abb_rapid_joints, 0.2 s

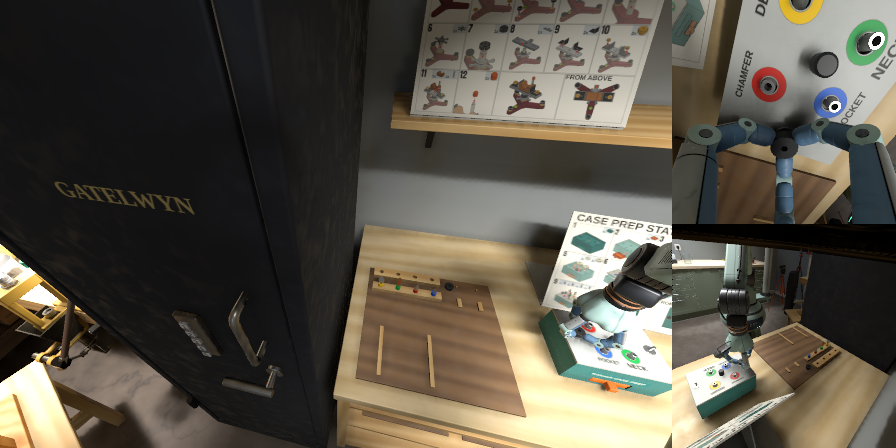R joints 32 38 89 4 48 154, 465 -300 951, 0 0 -100, -99 17 0, 21, tips 0 -18 131, 16 9 131, -16 9 132. Torso joints 305. Base. Camera 53 227 1567, 74 15 -65, 20 -98 0
MoveAbsJ [32.5,37.8,89.0,4.2,48.4,154.5], vmax, fine, tool0;
g_MoveTo 20.7;
Set_thumb [0.0,-18.4,131.1];
Set_index [16.2,8.9,131.3];
Set_middle [-15.6,9.3,131.5];
Set_torso [305.2];
Set_base [0.0,0.0,0.0];

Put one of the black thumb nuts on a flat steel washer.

MoveAbsJ [32.4,37.8,89.0,3.8,48.6,165.6], vmax, fine, tool0;
g_MoveTo 6.0;
Set_thumb [0.0,-13.7,129.5];
Set_index [8.0,7.7,127.3];
Set_middle [-7.0,5.0,126.6];
Set_base [0.1,0.0,0.0];
